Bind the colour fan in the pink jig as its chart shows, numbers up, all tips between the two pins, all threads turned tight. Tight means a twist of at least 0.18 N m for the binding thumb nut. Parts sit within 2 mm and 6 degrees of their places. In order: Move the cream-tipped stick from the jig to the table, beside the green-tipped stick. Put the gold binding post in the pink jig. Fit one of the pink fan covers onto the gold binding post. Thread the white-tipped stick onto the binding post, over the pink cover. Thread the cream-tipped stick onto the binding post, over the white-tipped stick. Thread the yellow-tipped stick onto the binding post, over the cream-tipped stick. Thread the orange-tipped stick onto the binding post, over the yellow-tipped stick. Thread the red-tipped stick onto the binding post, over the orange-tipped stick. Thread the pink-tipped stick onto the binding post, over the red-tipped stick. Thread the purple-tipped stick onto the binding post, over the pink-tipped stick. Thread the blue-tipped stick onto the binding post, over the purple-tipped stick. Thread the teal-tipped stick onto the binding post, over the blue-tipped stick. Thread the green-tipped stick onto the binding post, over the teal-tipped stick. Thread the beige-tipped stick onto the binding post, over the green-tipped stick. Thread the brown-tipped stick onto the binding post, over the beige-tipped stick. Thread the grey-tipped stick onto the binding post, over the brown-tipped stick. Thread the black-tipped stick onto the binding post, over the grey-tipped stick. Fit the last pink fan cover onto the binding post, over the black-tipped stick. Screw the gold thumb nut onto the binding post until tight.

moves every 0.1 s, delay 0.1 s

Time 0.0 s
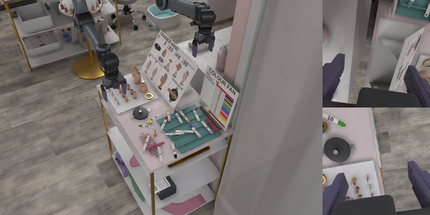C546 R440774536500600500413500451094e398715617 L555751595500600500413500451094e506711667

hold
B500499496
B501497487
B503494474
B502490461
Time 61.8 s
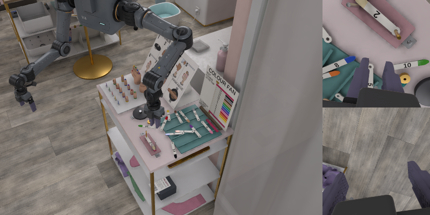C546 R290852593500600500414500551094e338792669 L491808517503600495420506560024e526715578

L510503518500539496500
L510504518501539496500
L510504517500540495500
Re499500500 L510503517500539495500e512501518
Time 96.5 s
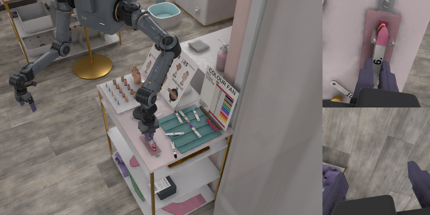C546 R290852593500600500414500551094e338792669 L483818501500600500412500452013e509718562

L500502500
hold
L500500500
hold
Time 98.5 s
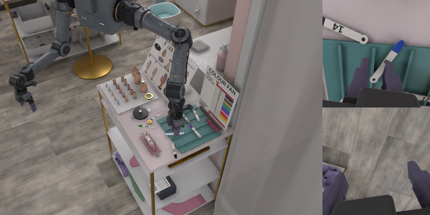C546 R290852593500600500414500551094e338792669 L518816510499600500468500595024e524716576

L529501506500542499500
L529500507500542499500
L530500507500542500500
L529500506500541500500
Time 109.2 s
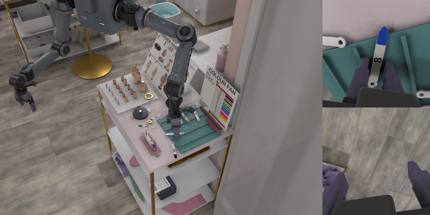C546 R290852593500600500414500551094e338792669 L519824515509599488500512599024e531717584

hold
hold
hold
hold
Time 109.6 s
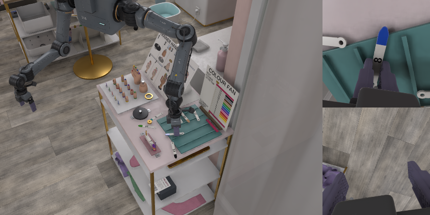C546 R290852593500600500414500551094e338792669 L519824515508599488500512599013e531717584

hold
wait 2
L496493499500493501500
L491486497500484503500
L484485494500473504500
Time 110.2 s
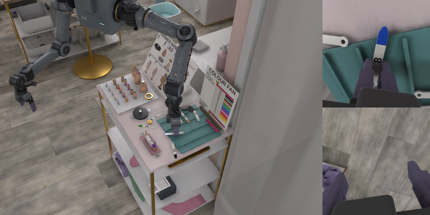C546 R290852593500600500414500551094e338792669 L518822514508599488492512599013e531716584

L480487493500465505500
L477488492500462505500
L477488493500460505500
L477488493500459505500
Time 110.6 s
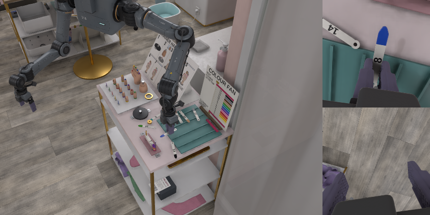C546 R290852593500600500414500551094e338792669 L509816511506599492441510580013e528716580

L477488492500460505500
L477488492501460504500e489497485
L477488492501459503500
L477487491501459503500
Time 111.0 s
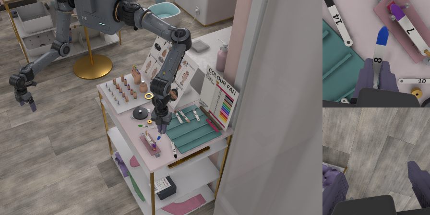C546 R290852593500600500414500551094e338792669 L498811508503600495405505530013e523716575

L478489493502460503500
L478490493502461503500
L480494493502464502500
L486504495501474501500
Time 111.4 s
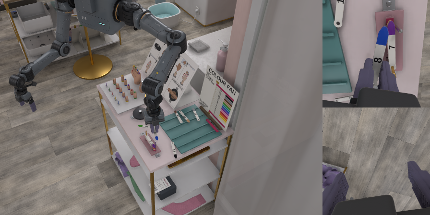C546 R290852593500600500414500551094e338792669 L489806504501600499405501470013e518716569

L491511497500485501500
L496509499
L500503500500499500500
hold
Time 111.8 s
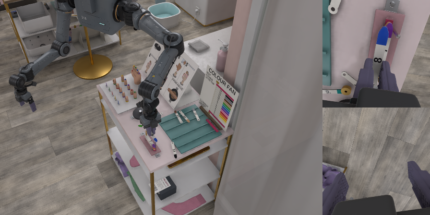C546 R290852593500600500414500551094e338792669 L485809503500600500412500452013e514717566

hold
L494500497
L490501495500500501500
L492502496
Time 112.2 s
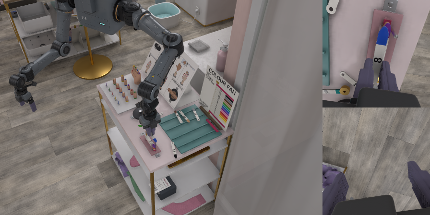C546 R290852593500600500414500551094e338792669 L484809502500600500412500452013e513717565

L497503499
L500504500
L501506500e499498499
L500508500
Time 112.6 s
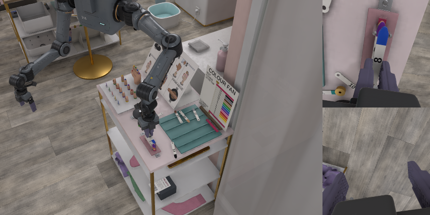C546 R290852593500600500414500551094e338792669 L482811502499600500412499452013e512718564

L499510500
L500511500
L501512500
L500516501
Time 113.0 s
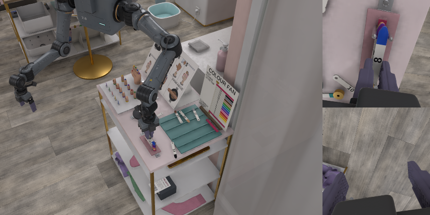C546 R290852592500600500414500551094e338792669 L482813501499600501412499452013e511718563

L500517502499500499511
L500508501
hold
hold
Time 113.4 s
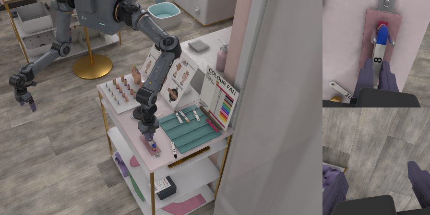C546 R290852593500600500414500551094e338792669 L482818501500600500412500452017e510720563

hold
L500499499500500500500
hold
hold
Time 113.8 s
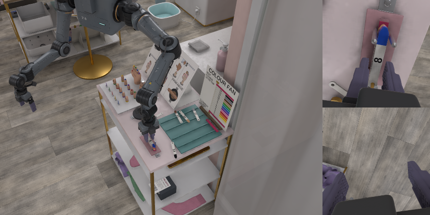C546 R290851593500600500414500551094e338792669 L482819502500600500412500452024e510720563

hold
L500488500
L500476502500501500500
L503471510500508500500
L505473521500517500500
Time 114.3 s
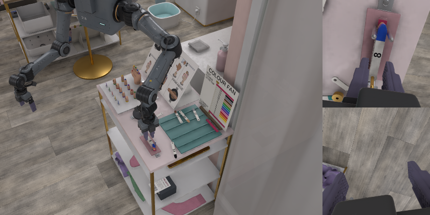C546 R290851593500600500414500551094e338792669 L482813502499600500412500452024e511718564

L508488534500527500500
L510505543500535500500
L511513548500538499500
L511514548501539500500
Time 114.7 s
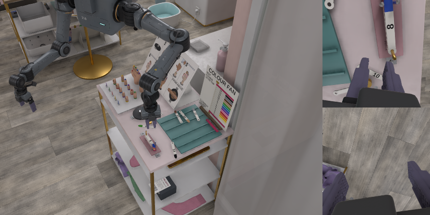C546 R290852593500600500414500551094e338792669 L486808516500600499401500490024e523716574

L511513547501539500500
L511513546500538500500
L510513545500536500500
L510512541501533500500
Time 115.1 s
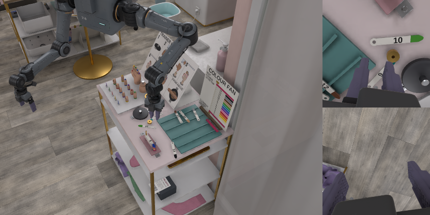C546 R290851593500600500414500551094e338792669 L490814537500600500412500548024e534715588

L507513529501523500500
Re500499500 L504513516500513500500e504502509
L501508506500506500500
hold
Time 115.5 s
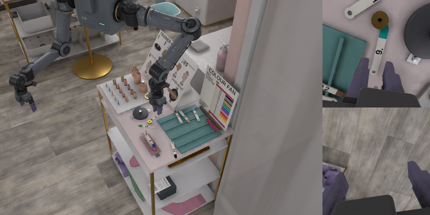C546 R290851593500600500414500551094e338792669 L493819550501600500436500576024e538714596

hold
hold
L500507499
L499514499
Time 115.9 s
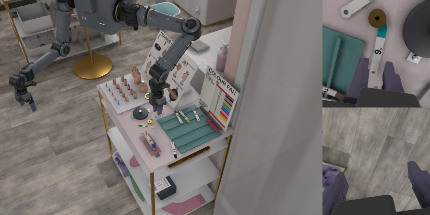C546 R290852593500600500414500551094e338792669 L493820551500600500437500577024e538714596

L499515500
L499513499
L499509500
L500505500
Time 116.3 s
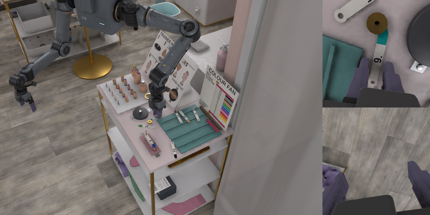C546 R290852593500600500414500551094e338792669 L493827550501600500437500577024e536715593

L500503500
L500501500
hold
L500500500500500500476
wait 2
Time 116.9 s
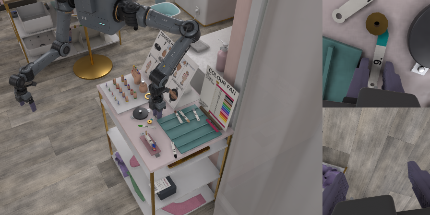C546 R290852593500600500414500551094e338792669 L493828550500600500436500577024e536715592

hold
hold
hold
hold
hold
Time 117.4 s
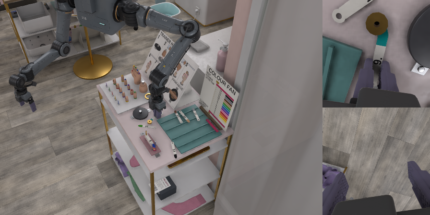C546 R290852593500600500414500551094e338792669 L493828550500600500436500577013e536715592

L500499500
L500497500
L499489501
L497481498500496500500
L495479481500482500500
